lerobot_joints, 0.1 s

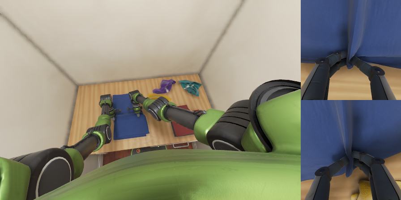R joints -29 33 24 20 -92 27, 452 26 841, 1 -1 -100, 100 -6 1, 2, tips 0 -10 143, 12 9 145, -12 9 147. L joints 2 17 50 -4 -107 -5, 463 244 842, 1 0 -100, -100 5 -1, 2, tips 0 6 143, 12 -13 146, -12 -14 146. Torso joints 837. Base. Head -12 64. Camera 95 -12 1821, 43 -9 -90, -21 -98 0
{"right_j1.pos": -29.0, "right_j2.pos": 33.1, "right_j3.pos": 23.7, "right_j4.pos": 19.7, "right_j5.pos": -91.6, "right_j6.pos": 26.7, "right_grip.pos": 2, "right_thumb_x.pos": 0.0, "right_thumb_y.pos": -9.9, "right_thumb_z.pos": 143.4, "right_index_x.pos": 11.5, "right_index_y.pos": 9.1, "right_index_z.pos": 145.4, "right_middle_x.pos": -11.5, "right_middle_y.pos": 9.3, "right_middle_z.pos": 147.3, "left_j1.pos": 2.4, "left_j2.pos": 17.3, "left_j3.pos": 50.5, "left_j4.pos": -3.7, "left_j5.pos": -106.9, "left_j6.pos": -5.3, "left_grip.pos": 2, "left_thumb_x.pos": 0.0, "left_thumb_y.pos": 5.5, "left_thumb_z.pos": 142.8, "left_index_x.pos": 11.5, "left_index_y.pos": -12.8, "left_index_z.pos": 146.1, "left_middle_x.pos": -11.5, "left_middle_y.pos": -14.3, "left_middle_z.pos": 146.0, "t1.pos": 836.9, "forward.pos": 0.0, "left.pos": 0.0, "turn_left.pos": 0.0, "pan.pos": -12.1, "tilt.pos": 63.9}

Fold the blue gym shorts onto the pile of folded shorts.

{"right_j1.pos": -30.0, "right_j2.pos": 23.6, "right_j3.pos": 44.4, "right_j4.pos": 18.8, "right_j5.pos": -98.9, "right_j6.pos": 31.1, "right_grip.pos": 0, "right_thumb_x.pos": 0.0, "right_thumb_y.pos": 15.5, "right_thumb_z.pos": 128.5, "right_index_x.pos": 11.5, "right_index_y.pos": -11.1, "right_index_z.pos": 134.9, "right_middle_x.pos": -11.5, "right_middle_y.pos": -16.7, "right_middle_z.pos": 133.6, "left_j1.pos": 2.5, "left_j2.pos": 12.6, "left_j3.pos": 60.9, "left_j4.pos": -3.6, "left_j5.pos": -109.6, "left_j6.pos": -5.8, "left_grip.pos": 0, "left_thumb_x.pos": 0.0, "left_thumb_y.pos": -18.3, "left_thumb_z.pos": 128.0, "left_index_x.pos": 11.5, "left_index_y.pos": 10.4, "left_index_z.pos": 134.9, "left_middle_x.pos": -11.5, "left_middle_y.pos": 8.3, "left_middle_z.pos": 136.0, "t1.pos": 836.8, "forward.pos": 0.1, "left.pos": 0.1, "turn_left.pos": 0.0, "pan.pos": -12.1, "tilt.pos": 64.0}
